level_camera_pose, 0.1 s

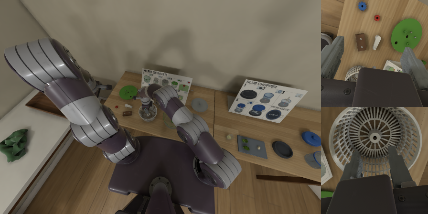R -103 767 429, 1 100 0, -10 0 -99, 44. L -386 553 408, -19 94 27, 11 -25 96, 94. Base. Camera 871, 0 86 51, 100 0 0
R474692357501600500490500401044 L404638352481594527511475596094 B500500500

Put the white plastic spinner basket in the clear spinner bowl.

R474693357 L403638352
